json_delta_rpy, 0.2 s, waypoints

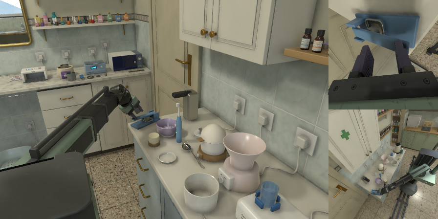R 607 -436 82, 21 -53 -82, -30 76 -57, 42. Base. Camera -561 -117 652, 84 -35 -42, -39 -92 -3

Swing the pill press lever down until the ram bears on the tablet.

{"arm": {"position": {"x": 1.2, "y": -2.4, "z": 3.7}, "rotation": {"roll": -2.5, "pitch": -1.0, "yaw": -0.5}, "grip": 0.48}, "base": {"forward": -0.2, "left": 0.0, "turn_left": 0.0}}
